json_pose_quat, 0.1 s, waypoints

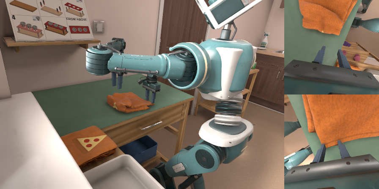R 392 54 28, 0 0 -100, 100 4 0, 40. L 399 299 171, 0 2 -100, -100 -4 0, 40. Base. Camera -373 796 516, 69 -61 -39, -64 -77 7
{"right": {"position": [0.392, 0.054, 0.028], "rotation": [0.001, -0.693, -0.721, 0.001], "gripper": 0.040}, "left": {"position": [0.399, 0.299, 0.171], "rotation": [0.005, -0.720, 0.694, 0.006], "gripper": 0.040}, "base": [0.000, 0.000, 0.000]}

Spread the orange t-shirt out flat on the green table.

{"right": {"position": [0.392, 0.054, 0.025]}, "left": {"position": [0.400, 0.299, 0.170]}}
